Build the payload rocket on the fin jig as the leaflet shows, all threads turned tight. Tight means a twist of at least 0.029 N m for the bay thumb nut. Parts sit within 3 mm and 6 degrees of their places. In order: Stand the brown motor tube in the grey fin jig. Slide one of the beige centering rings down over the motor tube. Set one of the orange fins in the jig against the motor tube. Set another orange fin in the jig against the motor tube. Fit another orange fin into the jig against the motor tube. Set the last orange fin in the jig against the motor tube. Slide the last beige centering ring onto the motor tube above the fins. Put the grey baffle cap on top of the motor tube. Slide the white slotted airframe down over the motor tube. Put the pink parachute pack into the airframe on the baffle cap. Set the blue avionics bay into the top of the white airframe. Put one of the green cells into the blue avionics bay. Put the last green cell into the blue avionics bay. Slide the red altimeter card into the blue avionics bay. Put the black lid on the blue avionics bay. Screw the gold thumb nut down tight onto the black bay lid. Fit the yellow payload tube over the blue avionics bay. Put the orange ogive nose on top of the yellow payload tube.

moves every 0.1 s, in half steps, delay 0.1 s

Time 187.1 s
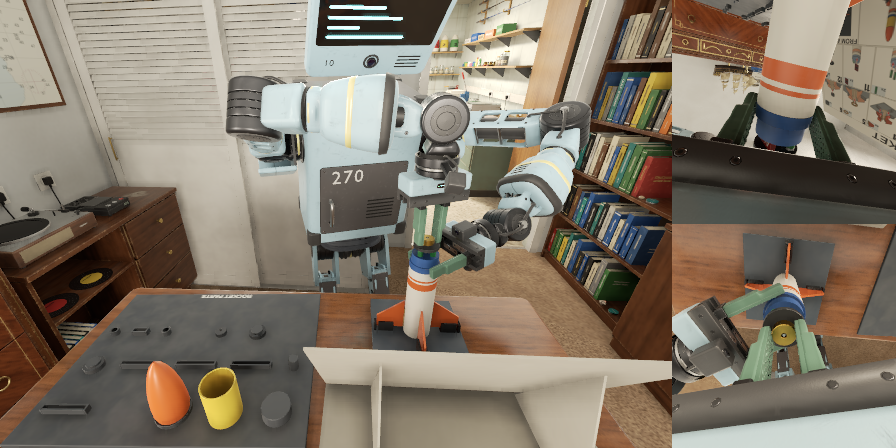C527 R539572372501600500400501496025e464515390 L537586372410518460540500408055e634535439

R500500500502618502500
R500500500500616500500e501474512
R500500500500618500500
R500500500500616500500
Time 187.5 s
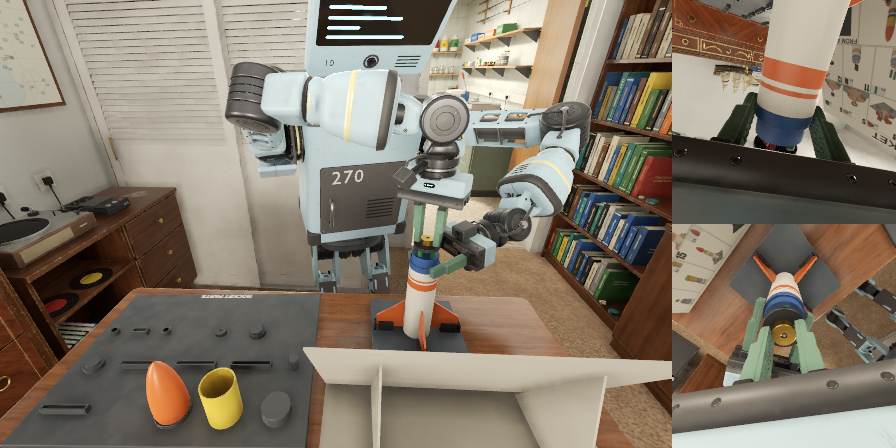C527 R539572372501600500433501574025e465510392 L537586372410518460540500408055e634535439

R500500500502608500508
R500500500502568500500
R500500500500526502500
hold
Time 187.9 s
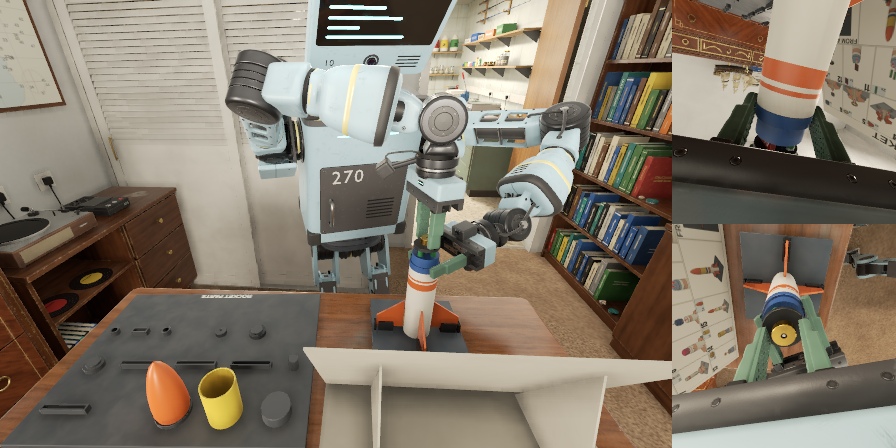C527 R539572372501600500478500598033e466507394 L537586372410518460540500408055e634535439

R500500500500492500500
R500500498500450500500
R498500500500408500500
R500500500500388500500e493518491
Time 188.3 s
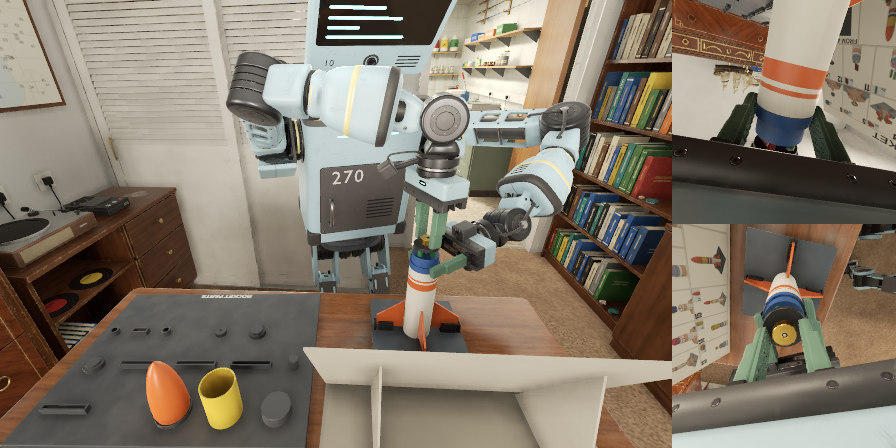C527 R539572372501600500446500584033e465510393 L537586372410518460540500408055e634535439

R500500500498384498500
R500500500498382498500
R500500500500384500500
R500500500500382500500
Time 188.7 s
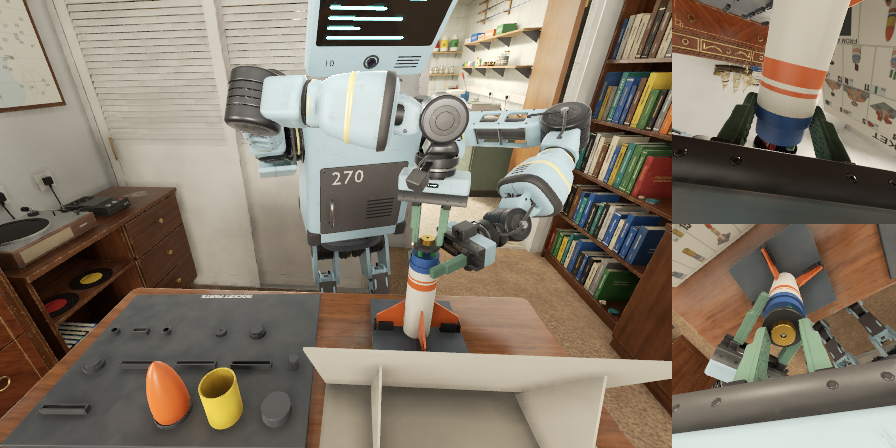C527 R539572372501600500401501514033e464514390 L537586372410518460540500408055e634535439

R500502500498382500500
R500500500498384500500
R500500500500384500500
R500500500500384500500e500514496
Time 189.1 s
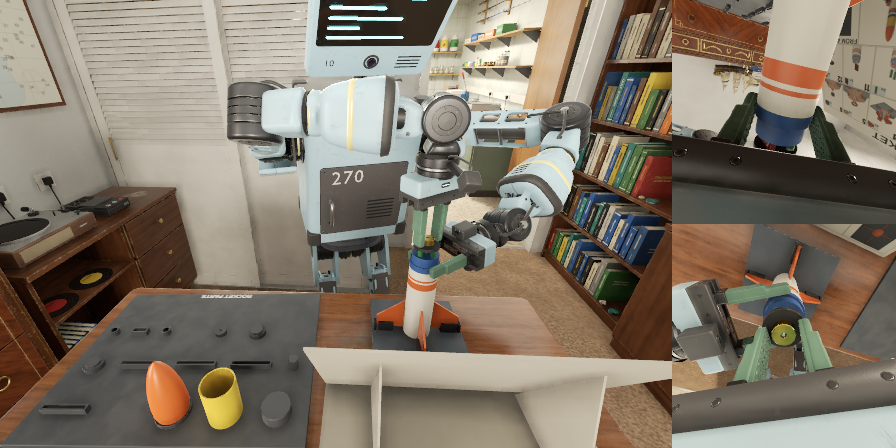C527 R539572372500600500419500442033e464518389 L537586372410518460540500408055e634535439

R500500500498384500500
R500500500498382500500
R500502500500382500500
R500500500500382500500
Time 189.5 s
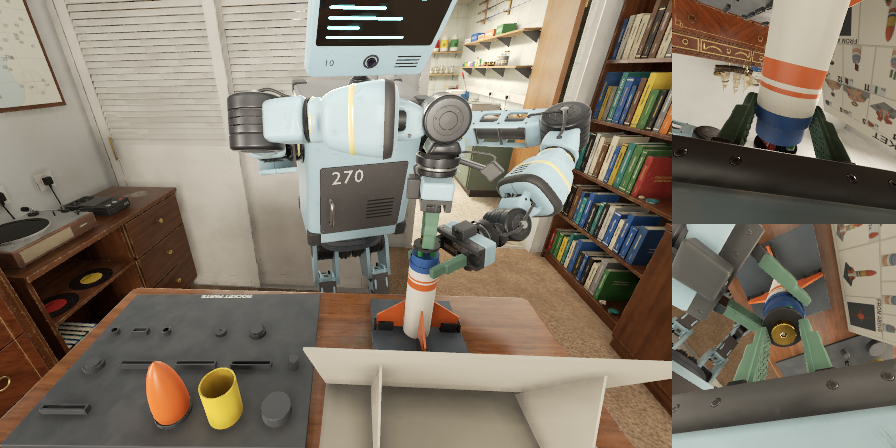C527 R539572372500600500502500400033e464522388 L537586372410518460540500408055e634535439

R500500500500382500500
R500500500500384498500e498510498
R500502500500384500500
R500500500498384500500
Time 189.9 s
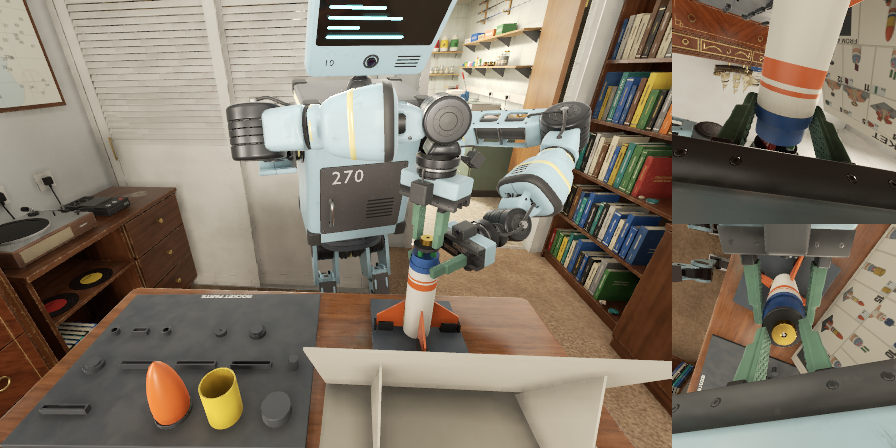C527 R539572372500600500578500437033e464525387 L537586372410518460540500408055e634535439

R500502500500382500500
R500500500500382500500
R500500498498384500500
R500500500498382500500
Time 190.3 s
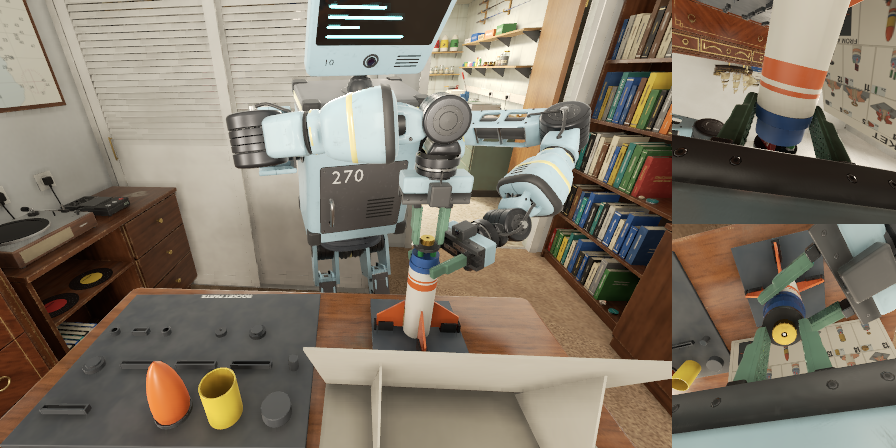C527 R539572372500600499598500519033e464528386 L537586372410518460540500408055e634535439

R500500500500384500500
R500500500500384500500
R500500500500390500497e500502498
R500500500500430500500
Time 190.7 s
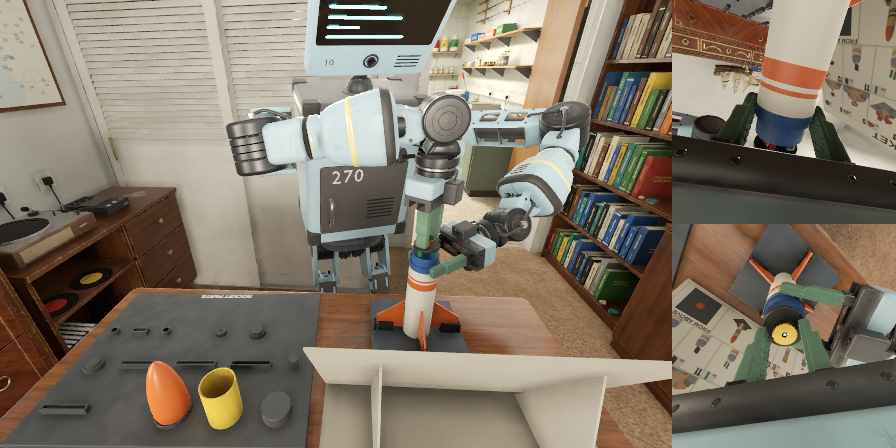C527 R539572372501600500551500586030e464530386 L537586372410518460540500408055e634535439

R500500500500474500497
hold
R500500500500500500497
hold
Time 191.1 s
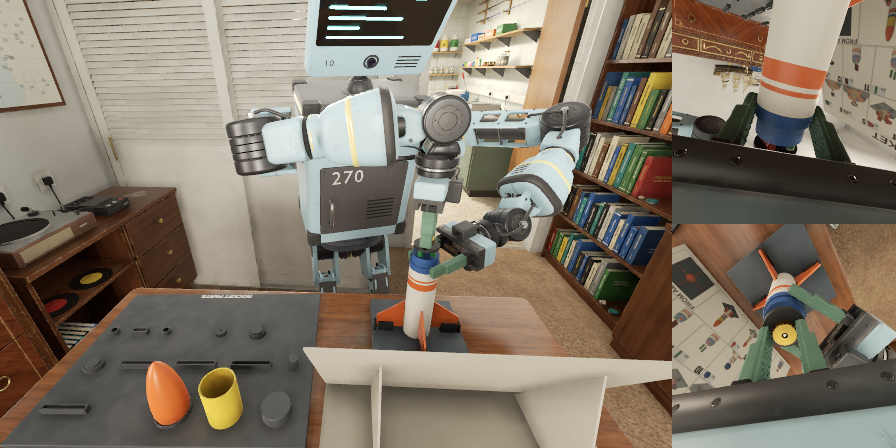C527 R539572372501600500540500592025e464530386 L537586372410518460540500408055e634535439

R500500500500502500497
hold
hold
hold
R500500500500548500500
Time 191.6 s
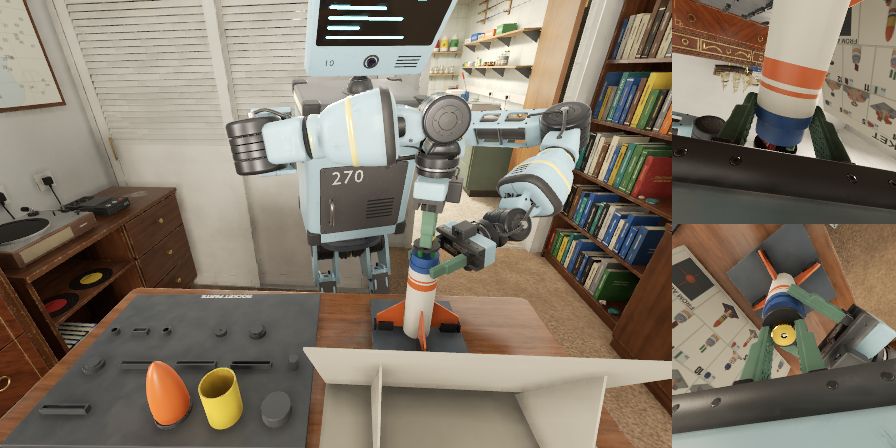C527 R539572372501600500541500591025e464530386 L537586372410518460540500408055e634535438

R500500500500596500500
R500500500500614500500
R500500500500616500500
R500500498502618500500
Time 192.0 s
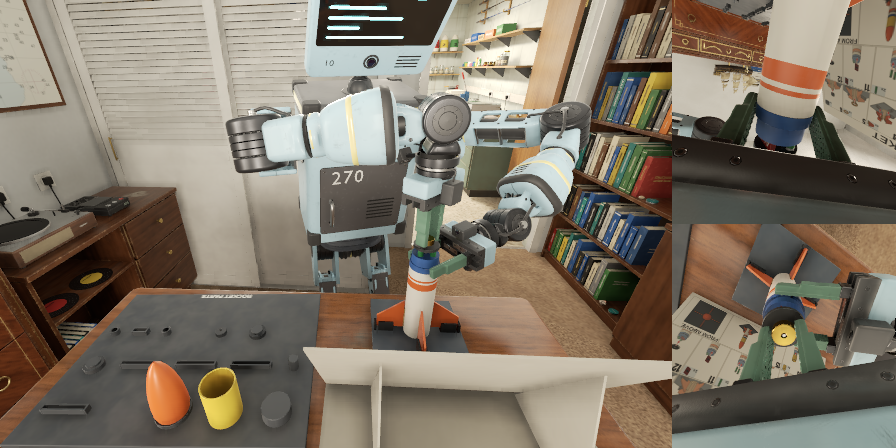C527 R539572372500600499588500547025e464528386 L537586372410518460540500408055e634535439

R500500498502618500500
R500500500500618500500e500484504
R500500500500618500500
R500500500500618500500
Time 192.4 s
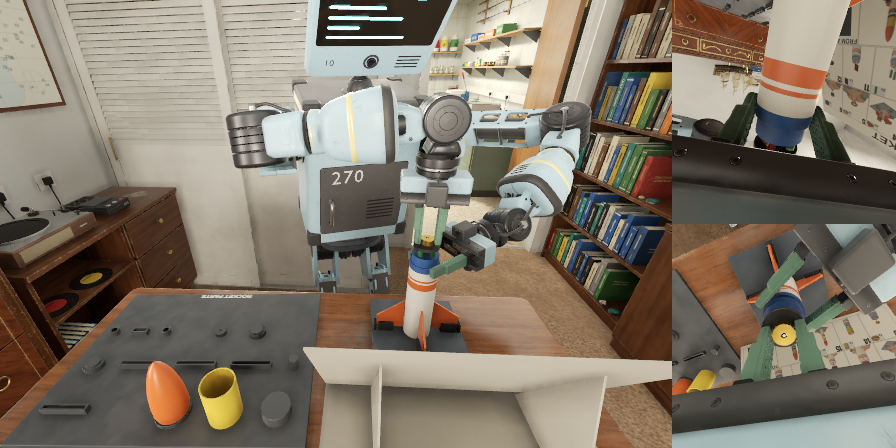C527 R539572372500600500596500473025e464527386 L537586372410518460540500408055e634535438

R500500498502616500500
R500500500502616500500
R500500500500616500500e501480506
R500500500500618502500
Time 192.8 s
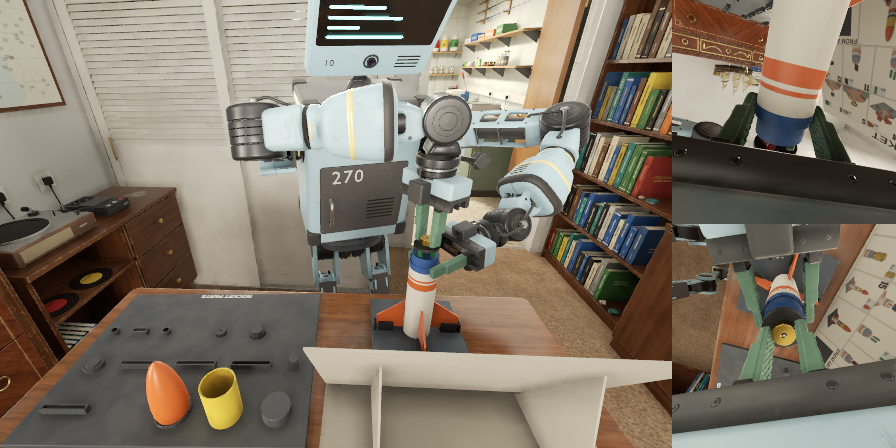C527 R539572372500600500532500405025e464523387 L537586372410518460540500408055e634535439

R500500500502618502500
R500500500502616500500
R500500498500618500500
R500500498500618500500
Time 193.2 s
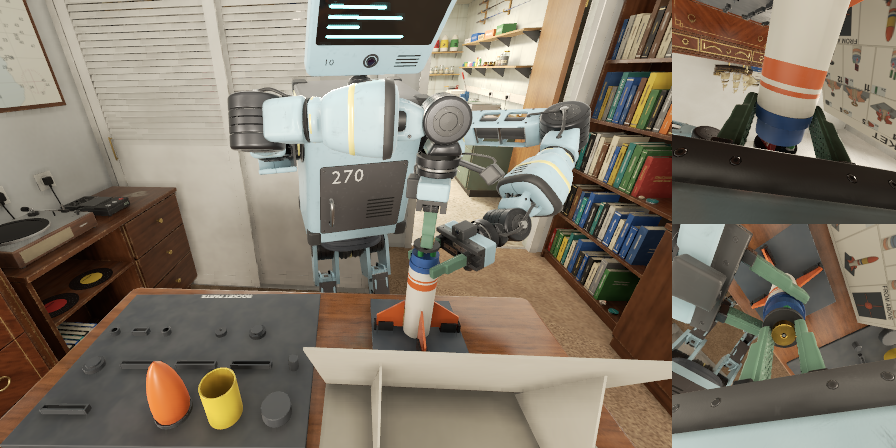C527 R539572372500600500448501415025e464520388 L537586372410518460540500408055e634535439

R500500500500618500500e501474508
R500500500500616500500
R500500500502616500500
R500500500502616500500
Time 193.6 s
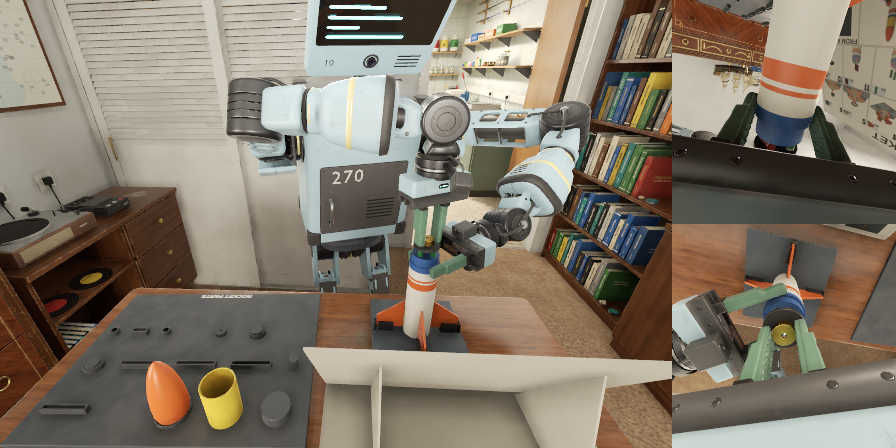C527 R539572372501600500403501475025e464516390 L537586372410518460540500408055e634535439

R500500498500618502500
R500500500500616502500
R500500500500616500500
R500500500500618500500e505472514
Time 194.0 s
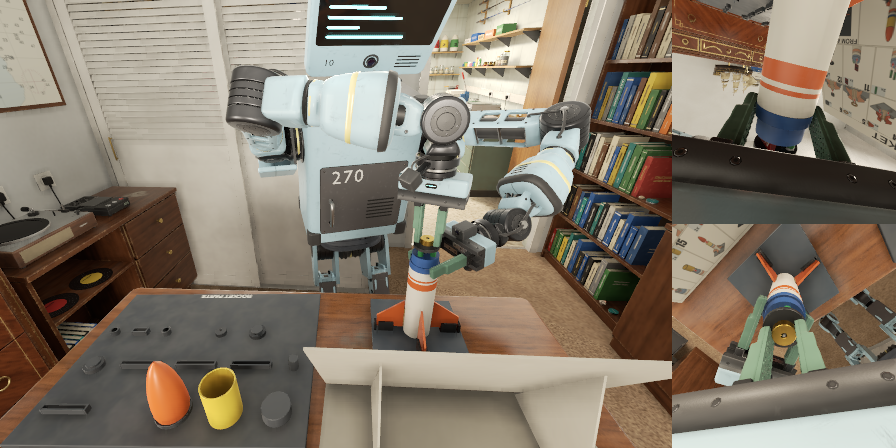C527 R539572372501600500425501566025e465511392 L537586372410518460540500408055e634535439

R500500500502610500508
R500500500502568500500
R500500498500526500500
hold
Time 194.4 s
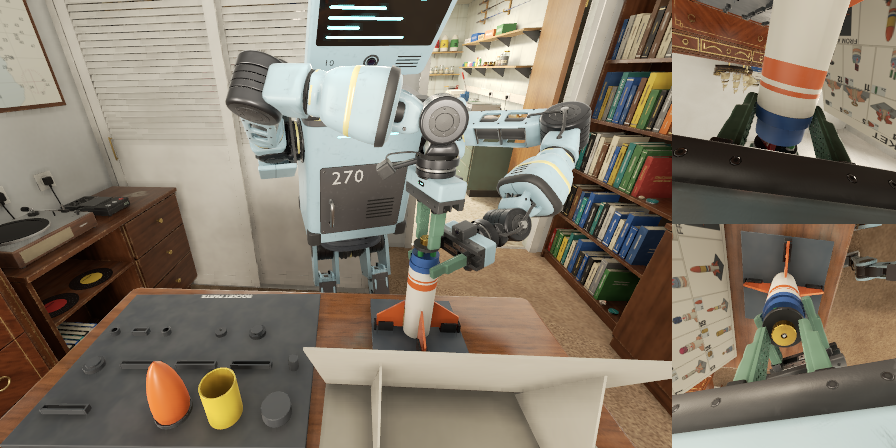C527 R539572372501600500478500598033e465508394 L537586372410517460540500408055e634535439

R500500500500492500500
R500500500500452500500
R500500500500410500500
R500500500500390500500
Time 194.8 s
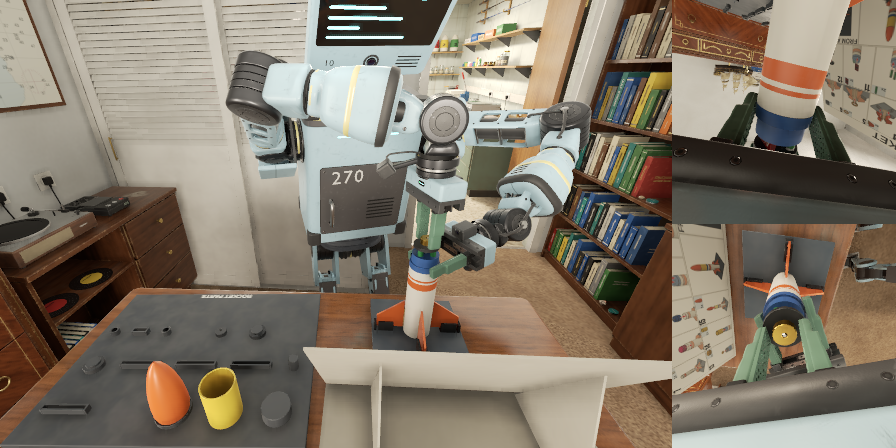C527 R539572372501600500456500590033e465510392 L537586372410518460540500408055e634535439

R500500500498388500500
R500500500498388500500
R500500500500388500500
R500500500500386500500e498516494
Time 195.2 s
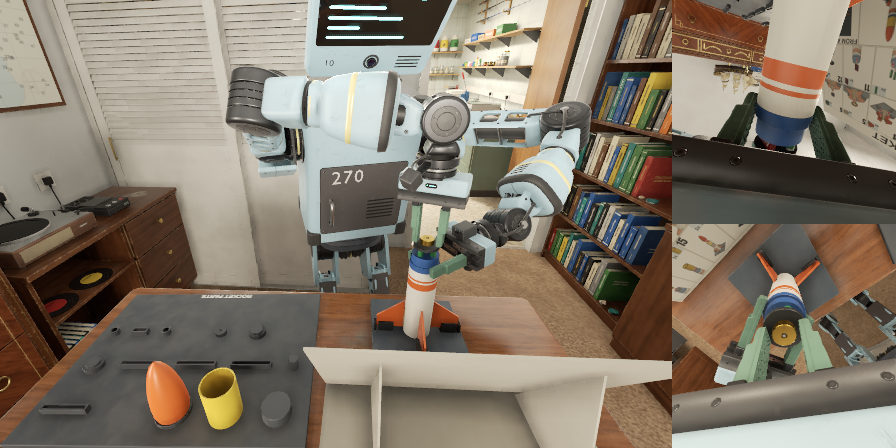C527 R539572372500600500404500528033e464515390 L537586372410518460540500408055e634535439

R500502500500386498500
R500500500500388498500
R498502500498386500500
R500500500498386500500
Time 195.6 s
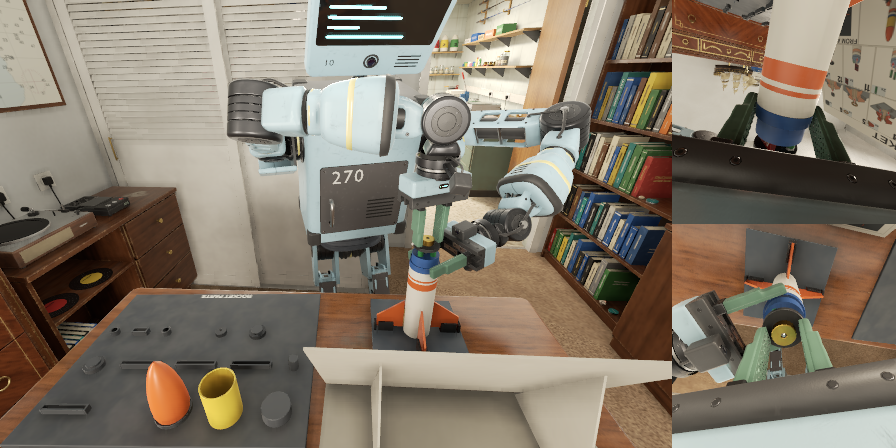C527 R539572372501600501415501447033e464519389 L537586372410518460540500408055e634535439

R500500500500388500500
R500500500500388500500
R500500500500386500500
R500500500498386500500e500508498
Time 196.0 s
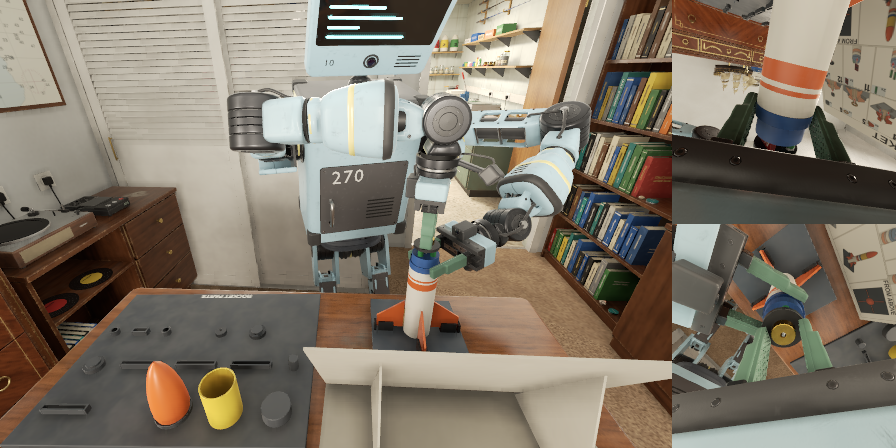C527 R539572372500600500483500401033e464523388 L537586372410518460540500408055e634535439

R500500500498386498500
R500500500500386498500
R500502500500388500500
R500500500498386500500
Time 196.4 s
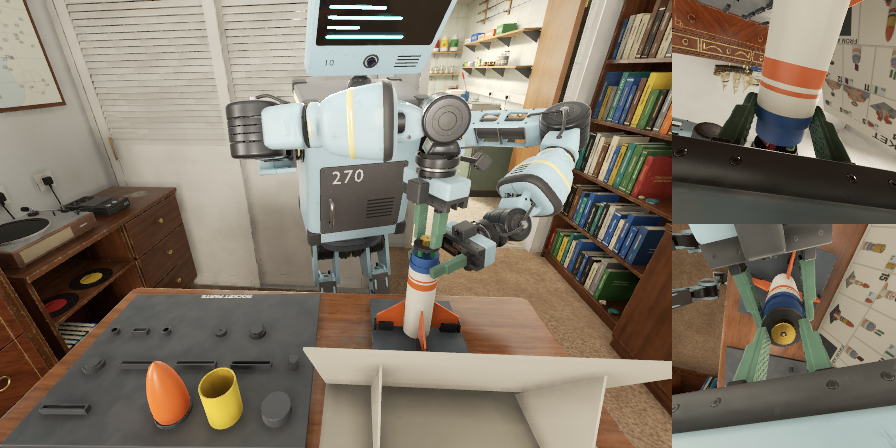C527 R539572372500600500562500422033e464525387 L537586372410518460540500408055e634535439

R500500500498386500500
R500500500500386500500
R500500500500388500500
R500502500500386500500e502504498
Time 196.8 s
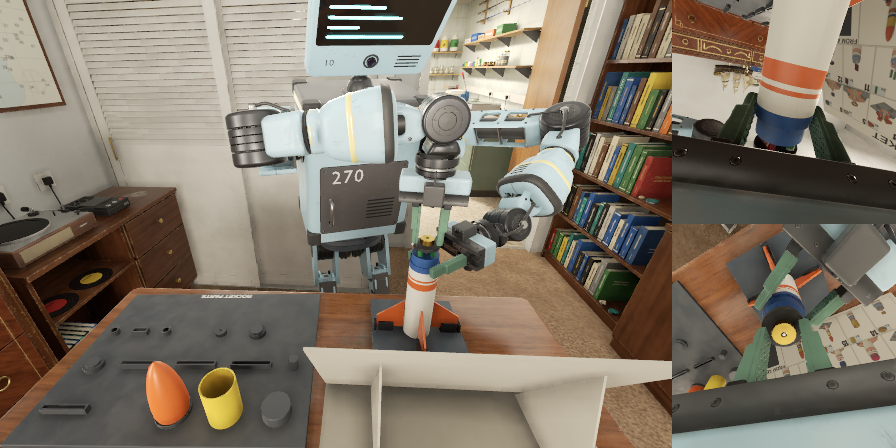C527 R539572372500600500600499494033e464528386 L537586372410518460540500408055e634535439

R500500500498386500500
R500500500498386500500
R500500500498394500497
R500500498500434500500
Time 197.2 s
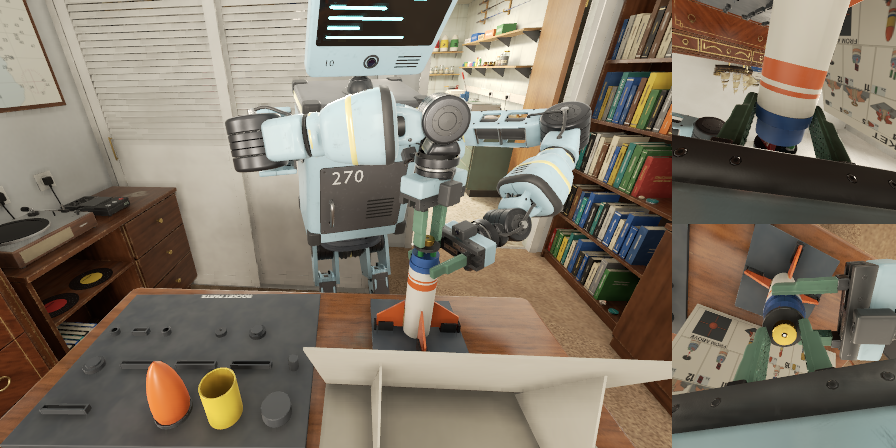C527 R539572372501600499578500563033e464529386 L537586372410518460540500408055e634535439

R500500500500476500497
hold
R500500500500500500497
hold
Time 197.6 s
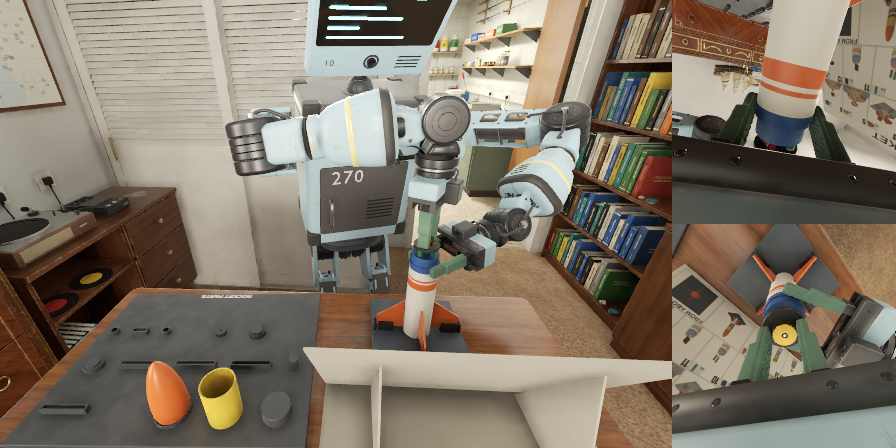C527 R539572372501600499556500583025e464530386 L537586372410518460540500408055e634535439

R500500500500500500497
R500500500
hold
hold
R500500500500548500500
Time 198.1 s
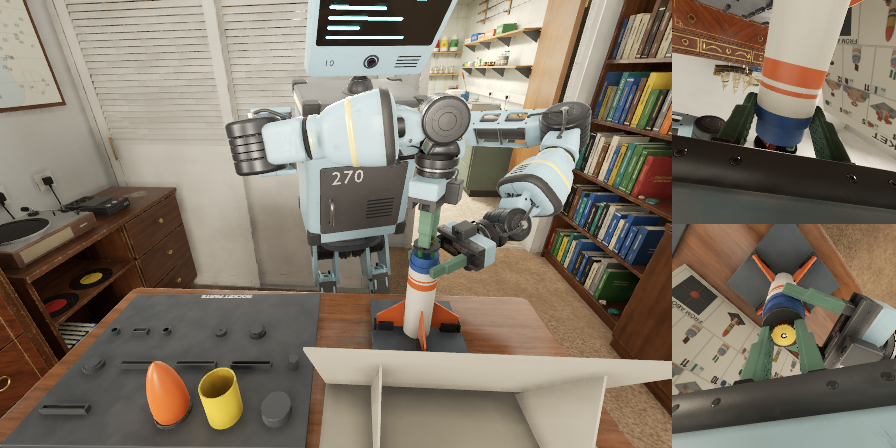C527 R539572372501600499556500583024e464530386 L537586372410518460540500408055e634535438

R500500500500594500500
R500500500502610500500
R500500498502614500500
R500500498500614500500e500484504
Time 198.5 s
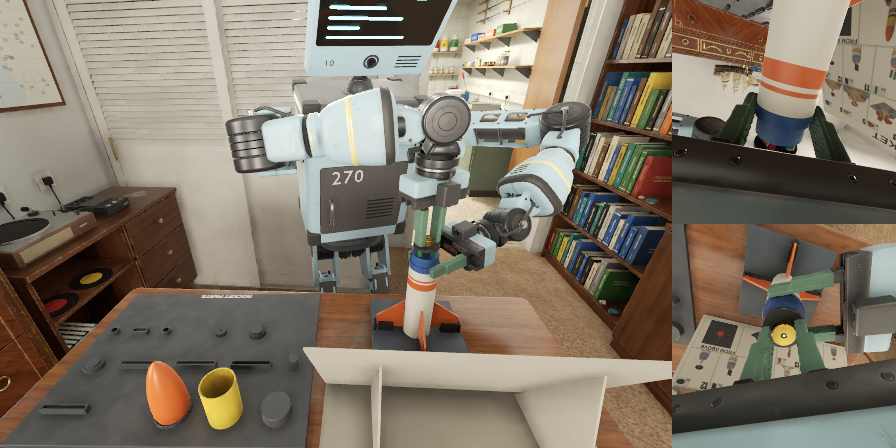C527 R539572372501600500598499522024e464529386 L537586372410518460540500408055e634535438

R500500498500612500500
R500500500502614500500
R500500500502614500500
R500500500500614502500
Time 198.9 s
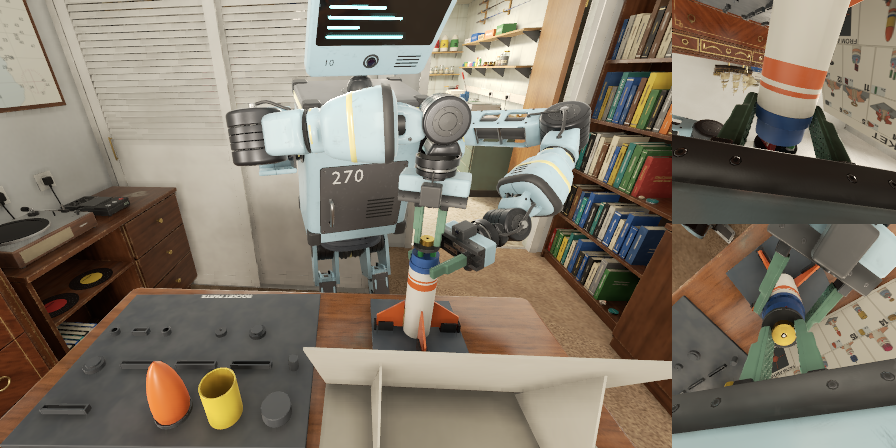C527 R539572372500600500581500442024e464526387 L537586372410518460540500408055e634535439

R500500500500614502500
R500500500500614500500e498482504
R500500498500614500500
R500500498500612500500
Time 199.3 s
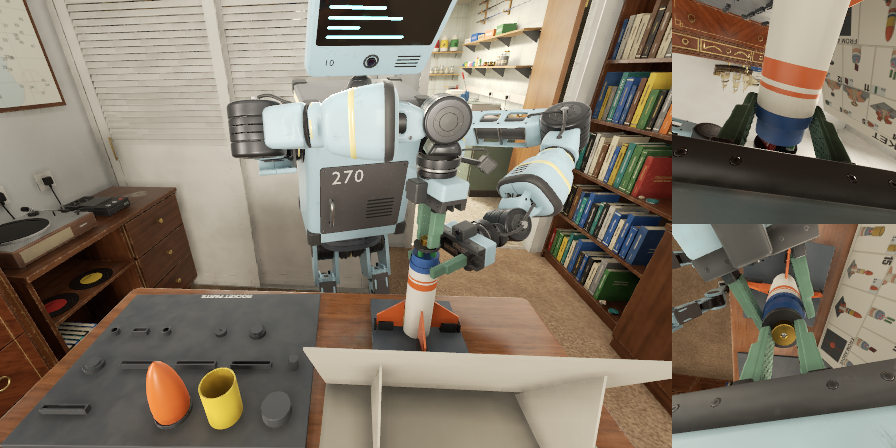C527 R539572372500600500511500401024e464523387 L537586372410518460540500408055e634535439

R500500498500612500500
R500500500500612500500
R500500500500614500500e499480506
R500500500502614500500
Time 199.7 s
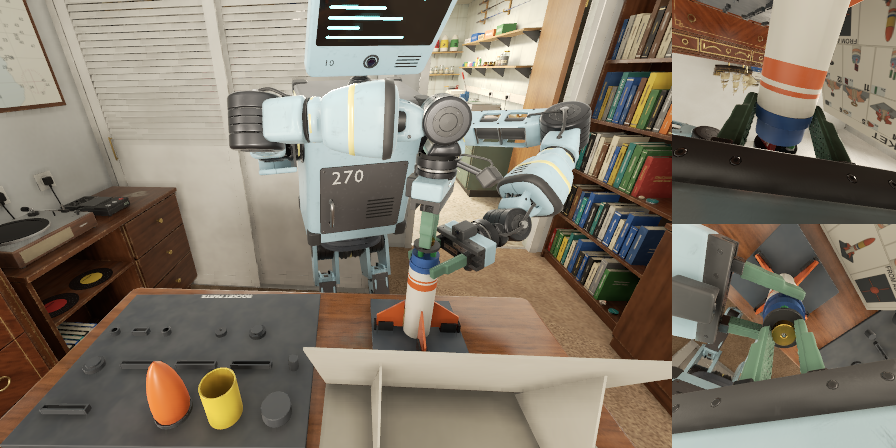C527 R539572372500600500442500419024e464521388 L537586372410518460540500408055e634535439

R500500500502614500500
R500500498500614500500
R500500500500612500500
R500500500500614500500e503476510
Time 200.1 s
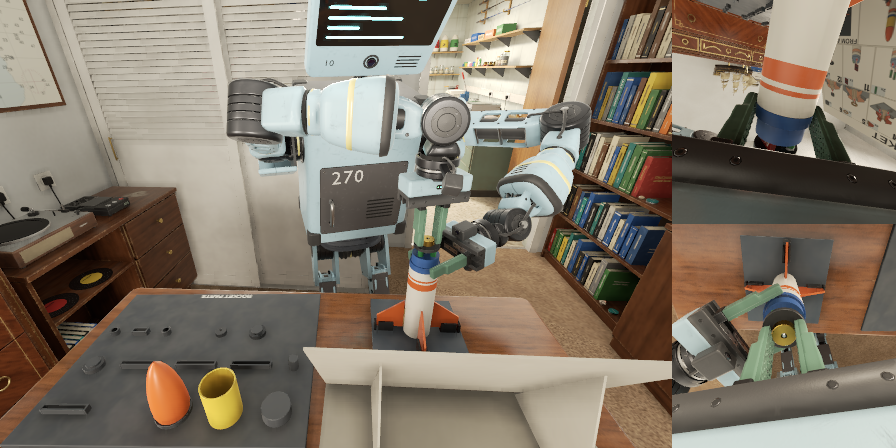C527 R539572372501600500400501500024e464516390 L537586372410518460540500408055e634535438

R500500500502612502500
R500500500502614500500
R500500498500614500500
R500500500500614500500
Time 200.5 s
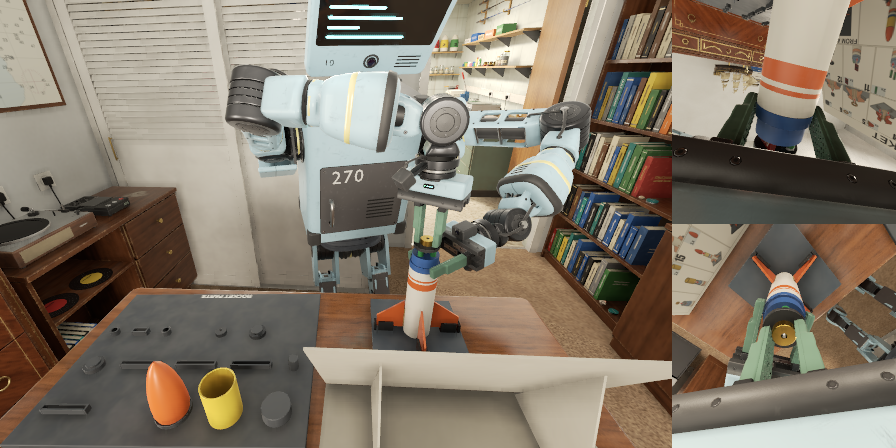C527 R539572372501600500433501575024e464511392 L537586372410518460540500408055e634535439

R500500500500606500509
R500500500500566500500
hold
R500500500502504500500
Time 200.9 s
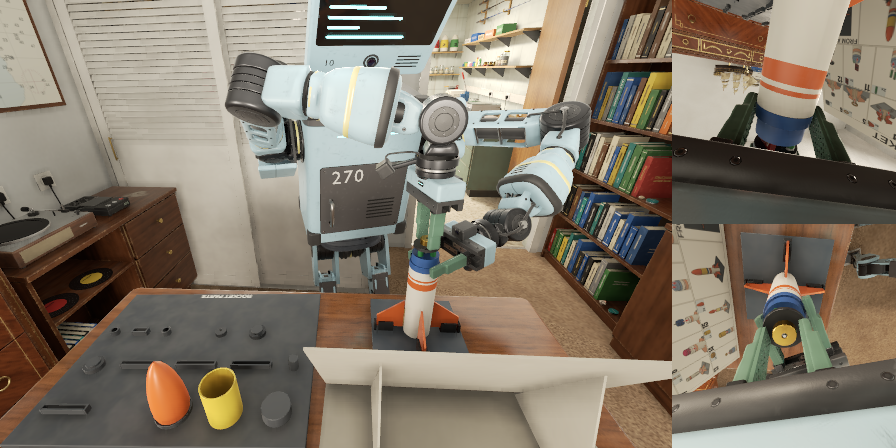C527 R539572372501600499478501598033e465508393 L537586372410518460540500408055e634535439

R500500500500492500500
R500500500500454500500
R500500500500412500500e498512494
R500500498500394500500
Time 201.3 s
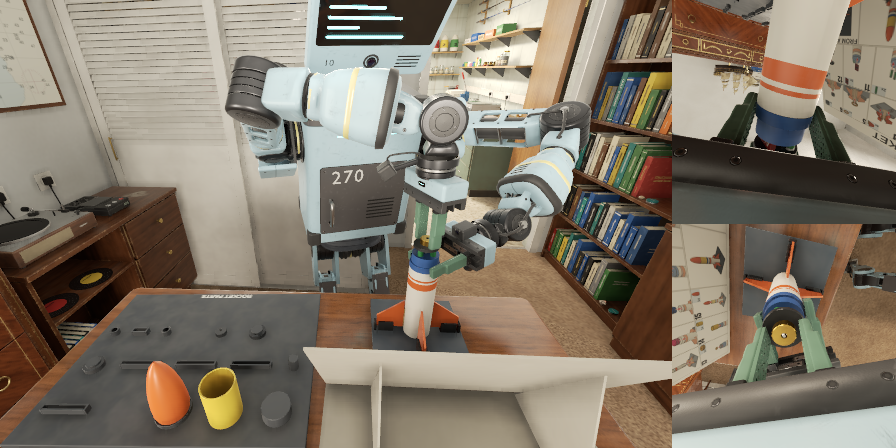C527 R539572372501600500448501585033e465510392 L537586372410518460540500408055e634535439

R500500500498390500500
R500502500498388500500
R500500500498390500500
R500500500500390500500
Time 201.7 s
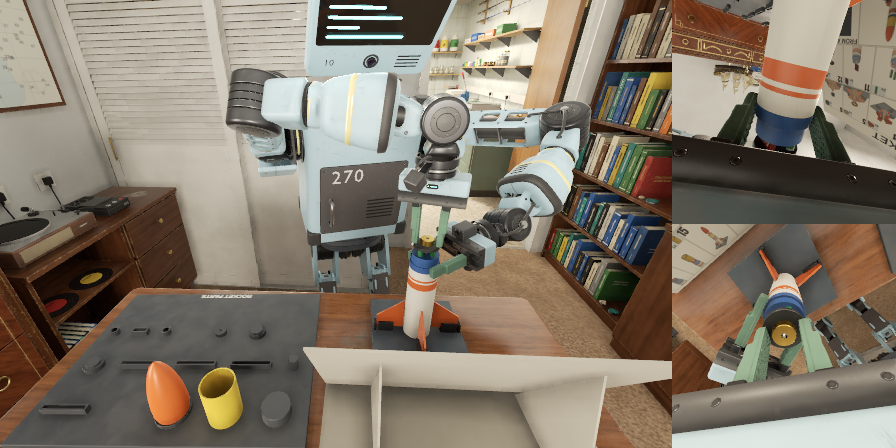C527 R539572372501600500402501520033e464515390 L537586372410518460540500408055e634535439

R500500500500388500500
R500500500500388500500
R500500500500390498500
R498500498498390498500
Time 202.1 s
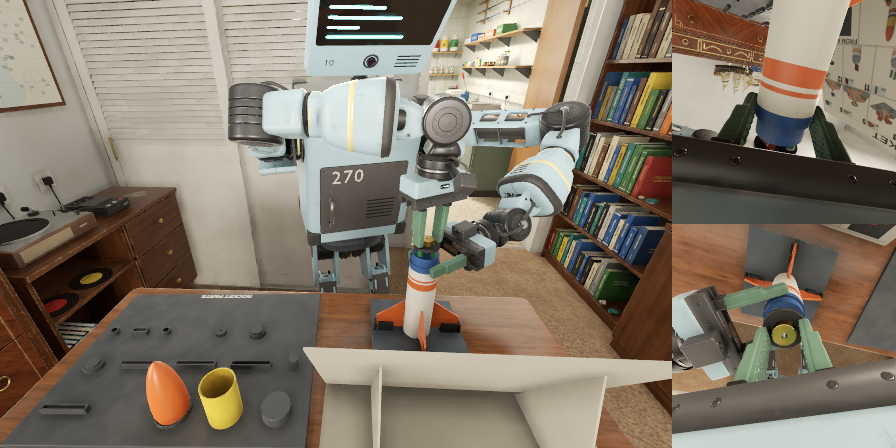C527 R539572372500600501419501442033e464519389 L537586372410518460540500408055e634535439

R498500500498390500500
R500500500498390500500e502508498
R502502500500388500500
R502500500500388500500
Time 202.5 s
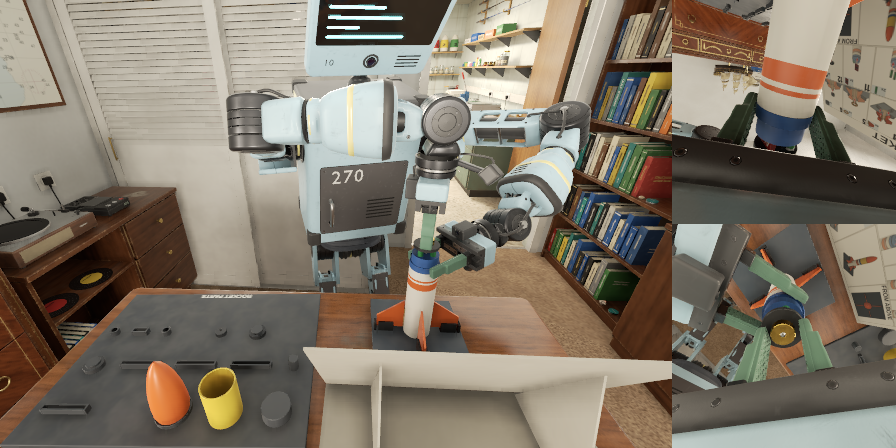C527 R539572372500600500487500401033e464522388 L537586372410518460540500408055e634535439

R500500500500390500500
R500500500498390500500
R500500500498390500500
R500500500500388500500
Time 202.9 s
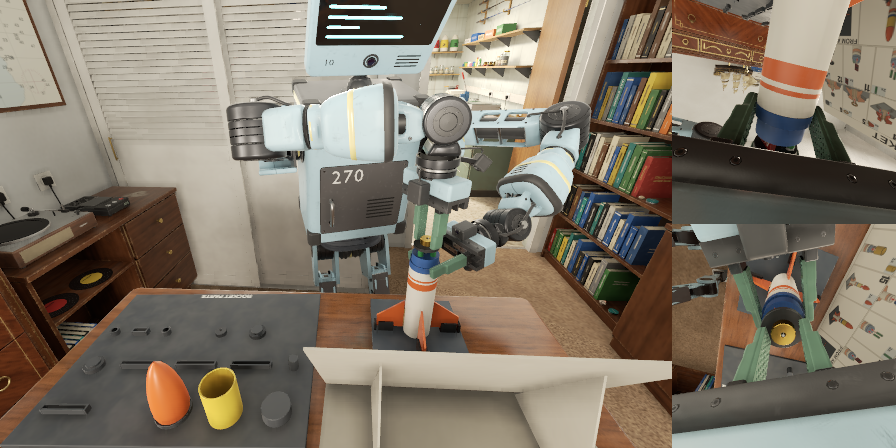C527 R539572372500600499556500417033e464525387 L537586372410518460540500408055e634535439

R500502500500388500500
R500500500500390500500
R500500500500390500500
R500500500500390500500e500504498
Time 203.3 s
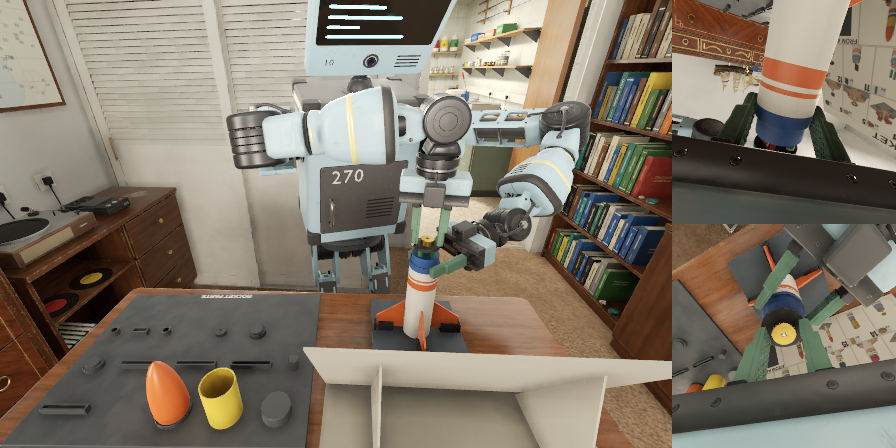C527 R539572372500600500600500495033e464528386 L537586372410518460540500408055e634535439

R500500500498390500500
R500500500498388500500
R500500500500396500497
R500500500500434500500
